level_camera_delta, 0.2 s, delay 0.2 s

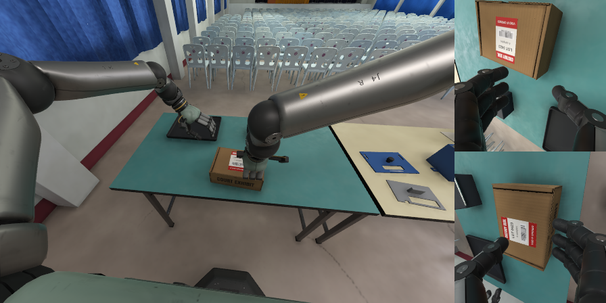R 91 440 363, 5 89 46, -8 46 -88, 60, tips 0 -40 145, 23 38 147, 0 38 146, -23 38 147. L -99 434 528, 52 85 -6, -84 53 10, 60, tips 0 40 145, 23 -38 147, 0 -38 147, -23 -38 147. Base. Head 6 46. Camera 629, 0 72 70, 100 0 0

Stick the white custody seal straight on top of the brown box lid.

R506486498498500500501t500500500i500500500m500501500r500501500 L500500500500500500501t500500501i500500500m500500500r500500500 B500500500 E499500
